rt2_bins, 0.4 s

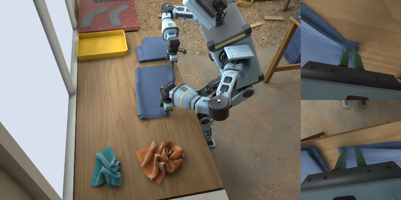R 359 -95 17, 0 1 -100, -12 99 1, 24. L 447 342 20, 1 0 -100, -12 99 0, 11. Base. Camera 604 1267 1198, -4 -66 -75, -100 6 0

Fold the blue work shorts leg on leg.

0 128 128 126 128 128 128 198 128 128 125 128 128 128 229 128 128 128
